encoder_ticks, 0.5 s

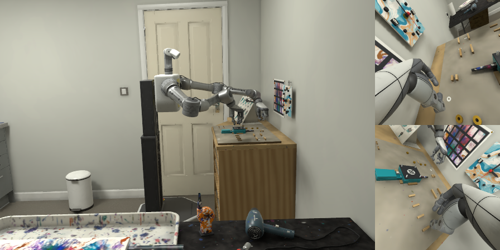R joints 33 70 -39 134 56 -62 31, 547 -248 1023, 0 0 -100, 81 59 0, 21, tips 16 32 134, 26 69 136, 7 69 136, -11 43 71. L joints 70 36 -66 69 95 -48 -23, 787 82 975, 0 -7 -100, -48 87 -6, 9, tips 17 -32 122, 18 -69 123, 7 -47 80, -11 -43 72. Torso joints 796. Base. Camera 313 -2492 1437, -5 98 -18, 100 4 -4
2421,2846,1600,3570,2686,1339,2404,21,16,32,134,26,69,136,7,69,136,-11,43,71,2849,2462,1295,2830,3130,1498,1789,9,17,-32,122,18,-69,123,7,-47,80,-11,-43,72,796,0,0,2048

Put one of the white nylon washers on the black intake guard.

2420,2847,1601,3571,2686,1340,2404,21,16,32,135,26,69,136,7,69,136,-11,43,71,2840,2426,1271,2765,3116,1537,1769,9,17,-32,122,18,-69,123,6,-47,80,-11,-43,71,796,0,0,2048
